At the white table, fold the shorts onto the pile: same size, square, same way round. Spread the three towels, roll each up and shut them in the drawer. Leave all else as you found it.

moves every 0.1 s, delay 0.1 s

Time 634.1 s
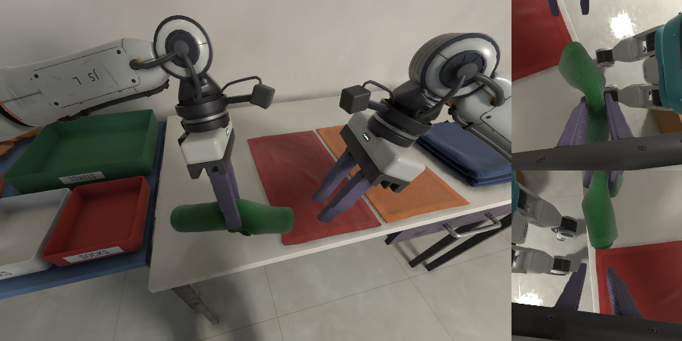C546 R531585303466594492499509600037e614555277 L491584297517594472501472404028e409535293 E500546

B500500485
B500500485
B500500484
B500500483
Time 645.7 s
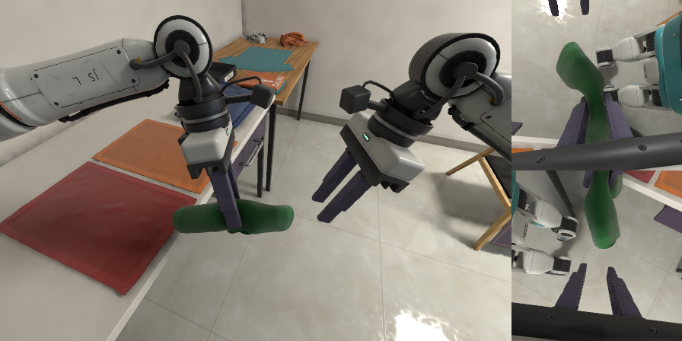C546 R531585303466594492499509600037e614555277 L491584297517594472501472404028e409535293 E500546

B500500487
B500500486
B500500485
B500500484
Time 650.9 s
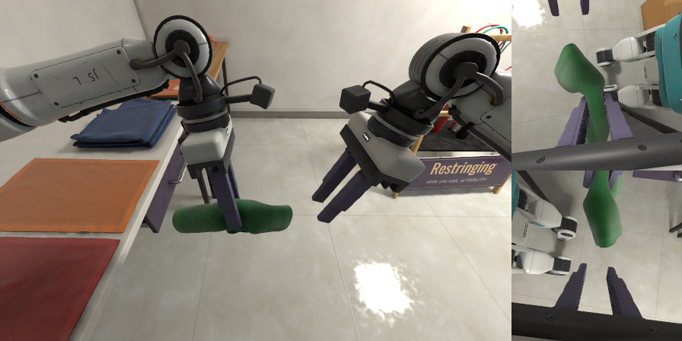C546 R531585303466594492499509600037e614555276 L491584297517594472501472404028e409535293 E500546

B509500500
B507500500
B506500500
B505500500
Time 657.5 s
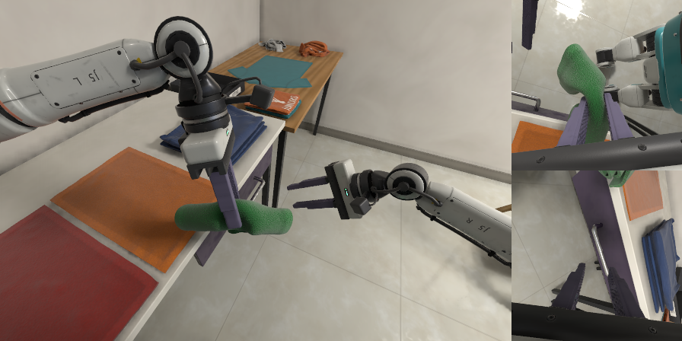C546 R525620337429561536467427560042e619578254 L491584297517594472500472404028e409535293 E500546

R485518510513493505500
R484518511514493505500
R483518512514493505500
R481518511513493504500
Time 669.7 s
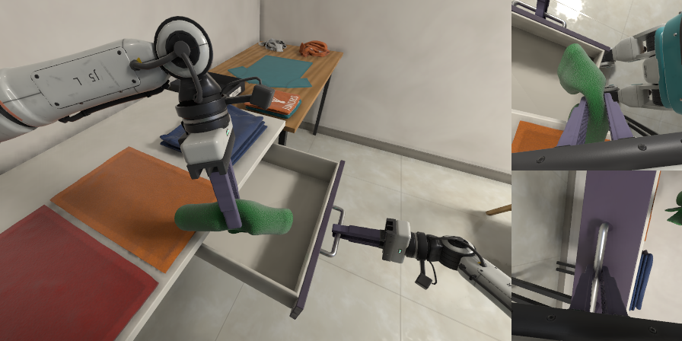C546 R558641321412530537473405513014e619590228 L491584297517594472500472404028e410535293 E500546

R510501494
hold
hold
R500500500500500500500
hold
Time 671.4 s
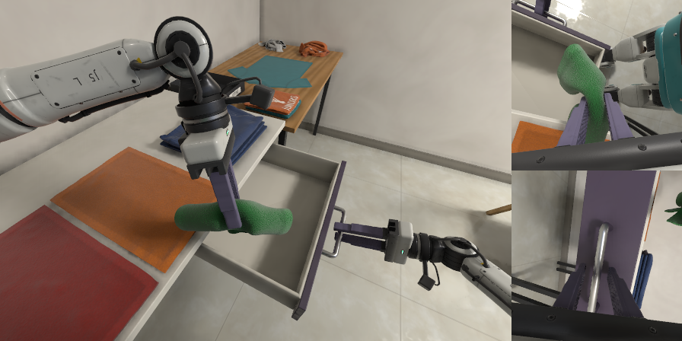C546 R559641321412530537473405513040e619589228 L491584297517594472500472404028e409535293 E500546

hold
hold
R506500497 L501500502500504500500
R513500494499500499500 L503500505500509500500
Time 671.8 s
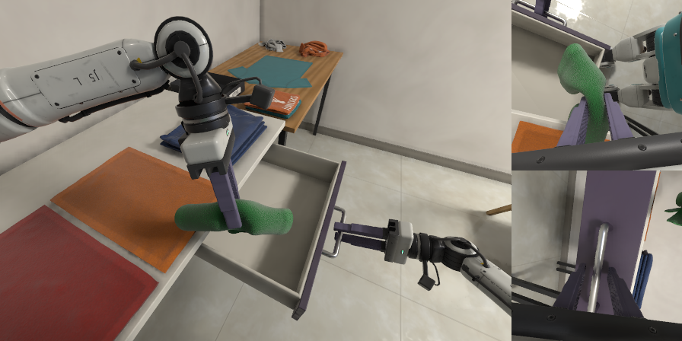C546 R559641321412530537473405513040e619589228 L491584297517594472500472404028e409535293 E500546

R514500494 L505501507500514500500e516495506
R511498496 L505501508500516500500e518490506
R510497497 L505501509500517500500e520490506
R510497496 L505501510500517500500
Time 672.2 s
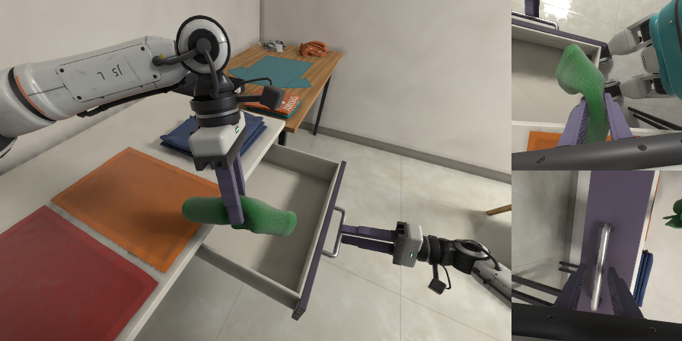C546 R564641319412532537472405514040e621587226 L493585300512594469483471406028e415533295 E500546

R509496496 L505502509500518500500
R509495496 L505502509500518500500e522495505
R509495496 L505502509500517500500e519491503
R509495495 L505502509500517500500e521492503
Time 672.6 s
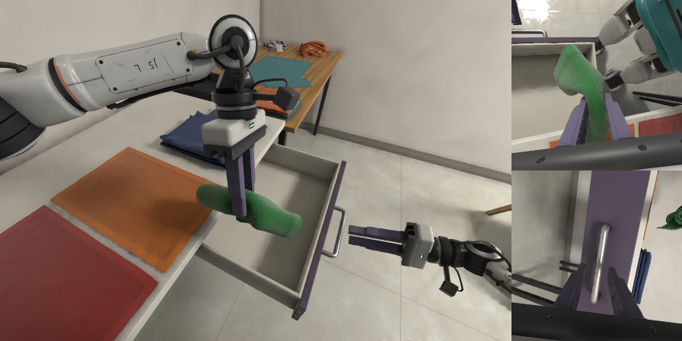C546 R568639317412532537472405514040e623585225 L495586304503594466458471414028e425531298 E500546

R508493494496503499500 L506502509500517500500e522490502
R507491494492506497500 L506502509501518500500e521490501
R505488492491507496500 L505502508501518500500e519492500
R504485490491507497497 L505504508501517500500e519493500
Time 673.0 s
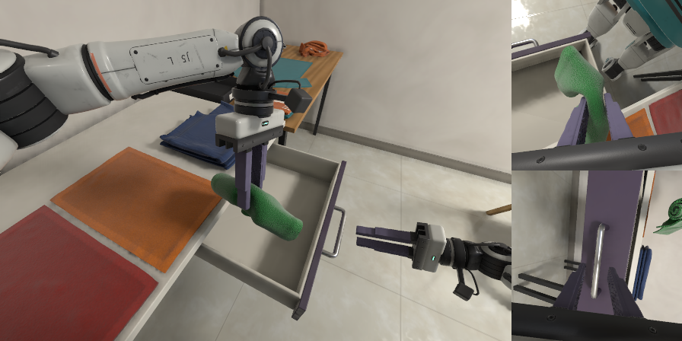C546 R571636315415536538470407521040e627579221 L498586308494594467438470428028e434527299 E500546

R503483489491507497500 L505504509501517500500e519495500
R502481488491507496500 L505504509501517500500e518495499
R501481487491507497500e513459491 L505504508500517500500e517496498
R499481487492506497500e507471486 L505503508500516500500e516496498
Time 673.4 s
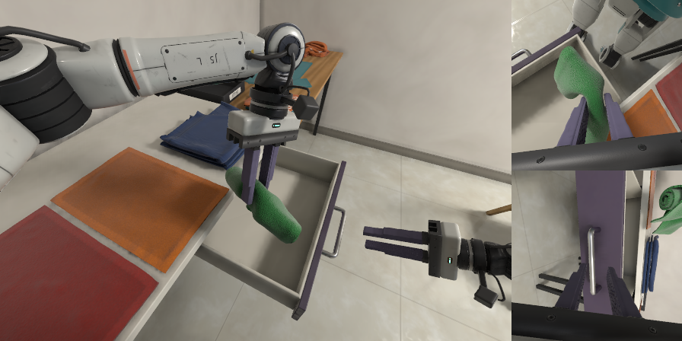C546 R573629310422546542468413537037e635562216 L500588312485594470421470446028e442525299 E500546

R499480486492506497500e501483479 L505503508501515500500e515496498
R501478485491506497500e497493473 L505504507501516500500
R502476485491507497497e495497472 L505505507501517500500
R503477486490507497500e494500474 L504506507501518500500
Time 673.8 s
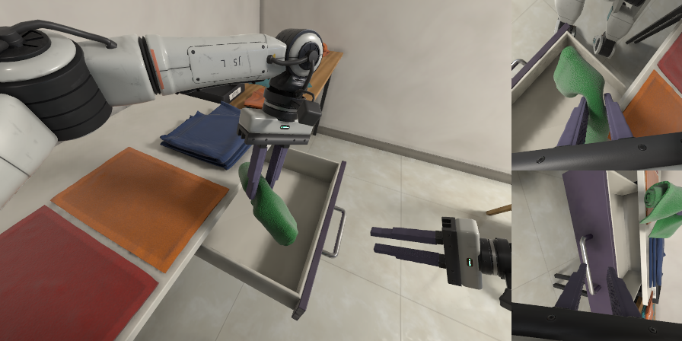C546 R573620304428555543468420550037e636553208 L502590315479594474411470466028e450524298 E500546

R503478487490508497500e493502479 L504506507500517500500
R504478488490508496500e494502483 L505506507500516500500
R505480488488508496500e496503488 L505506507501515500500
R506480489487510496500e497504494 L504506506501514499500
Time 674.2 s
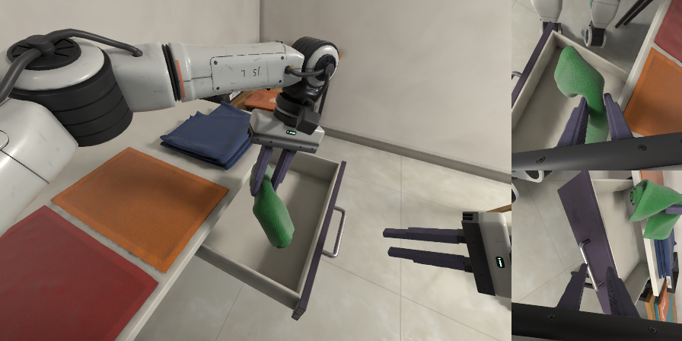C546 R574610298437565542471430565034e633554198 L504592318473594481405470490028e455525297 E500546

R507481489487510495500e498505499 L504507506500513499500
R507481489487510495500e500504504 L504508505500513500500
R508481489487511495497e501504508 L504508505500513500500
R508481489487511495500e503503512 L504509505500512500500
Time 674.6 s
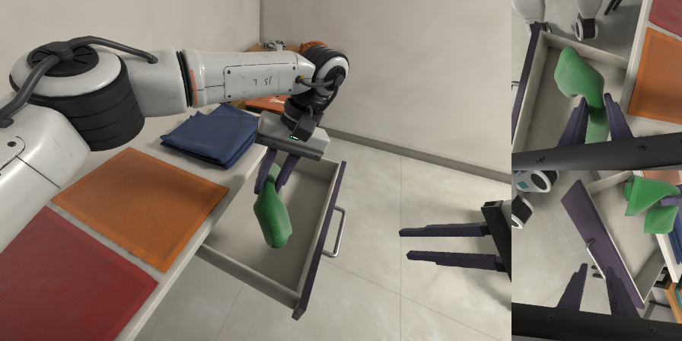C546 R577601293448577537477446581034e632555196 L506595321470594487405471510028e459526297 E500546

R508480489486510495500e506500518 L503509505500512500500
R508480489486510495500e508497520 L503509505500512500500
R509480489487510495500e507494522 L503509505501513500500
R510480488487510495500e506492524 L503510504501513500500
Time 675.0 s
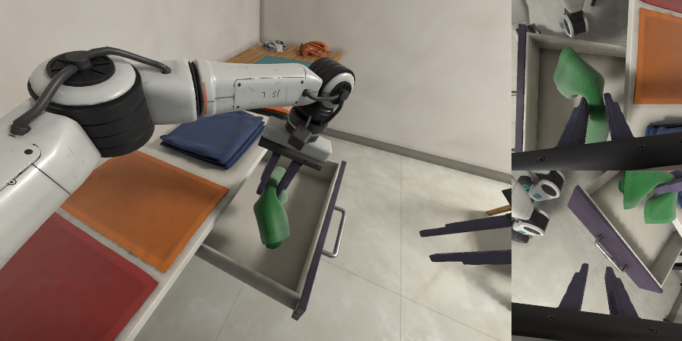C546 R581593288460587528487465593031e634556203 L507599323468594492408471527028e461528296 E500546

R509483490488509496500e506490521 L503509503500511500500
R507487493491507497500 L503507502500508500500
R504492496494504498500 L502504501500505500500
hold
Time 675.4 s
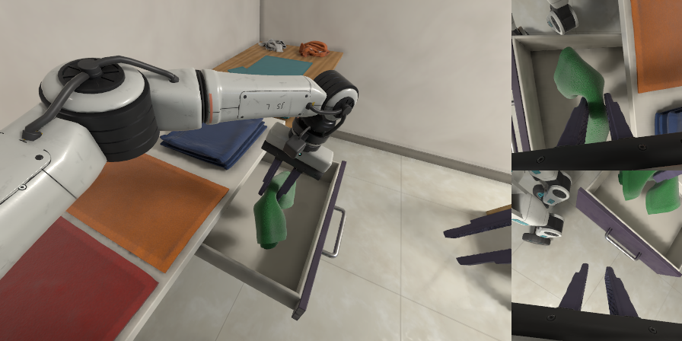C546 R585585284469594517498481598031e637552211 L508603324467594498414470541028e462529296 E500546

hold
hold
hold
R500500500
hold
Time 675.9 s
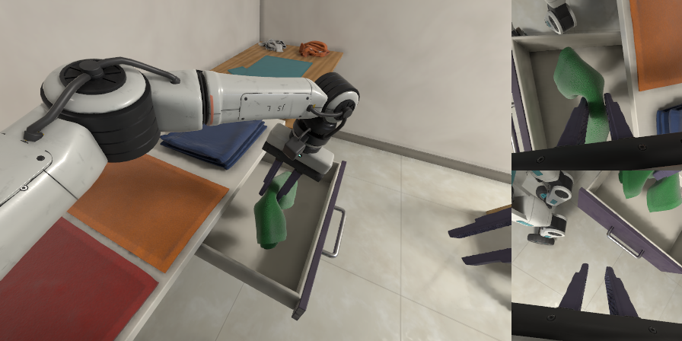C546 R585584284470594516499483599031e637551212 L509603324467594499415470543028e462530296 E500546

hold
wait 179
L497505503502501500500
L494510506504501501500
L491514508505501503500
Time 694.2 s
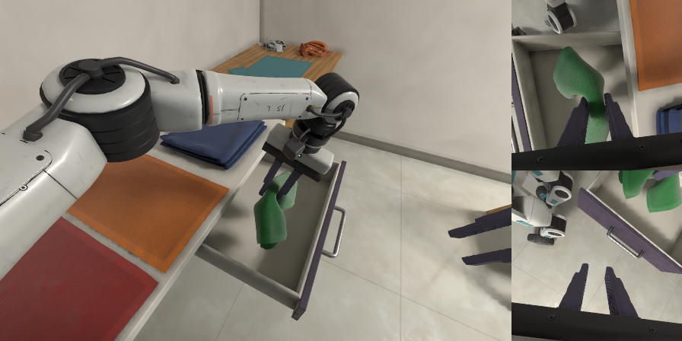C546 R585584284470594516499483599031e637551212 L508604325467594500415470543028e462530296 E500546

L490517509506502504500
L490519509506502504500
L490520507506502503500
L490521506
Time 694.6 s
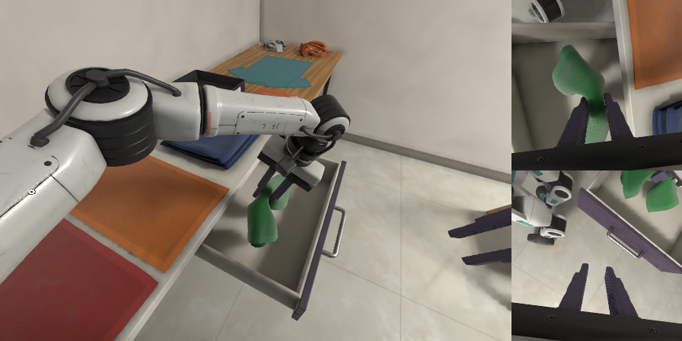C546 R585584284470594516499483599031e637551212 L504611328462592509417462542028e461532297 E500546

L490521506
L492521505
L495522502
L501521499
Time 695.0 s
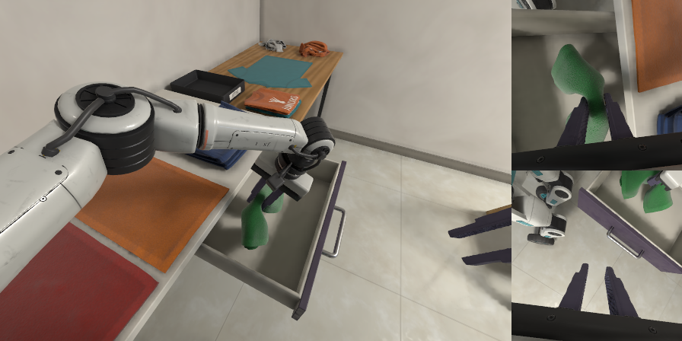C546 R585584284470594516499483599031e637551212 L500621331461591512418460541028e459536297 E500546

L507519497
L512518494
L515518492
L515518492499500498500
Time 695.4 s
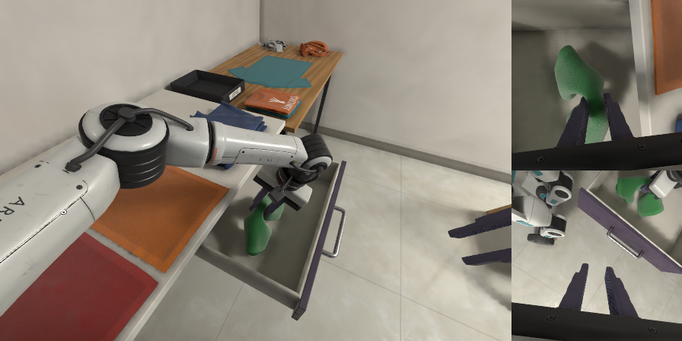C546 R585584284470594516499483599031e637551212 L502629329461591512418460541028e462542296 E500546

L514518493499500496500
L513518494498500495500
L514517493497500495500
L515517493496500493500
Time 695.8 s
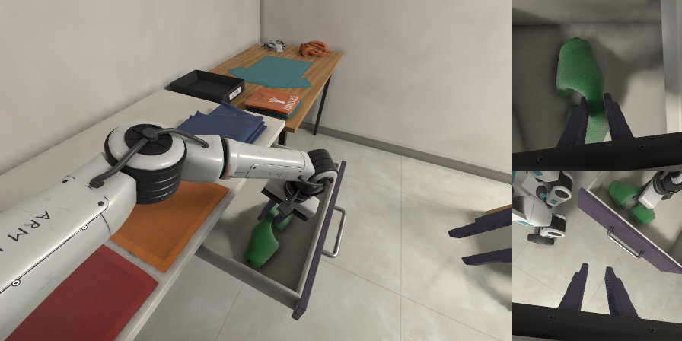C546 R585584284470594516499483599031e637551212 L508638326465593510417464542028e466547295 E500546

L514517493496500491500
L510514495497500492500
L508510496497500494500
L504505498498500496500
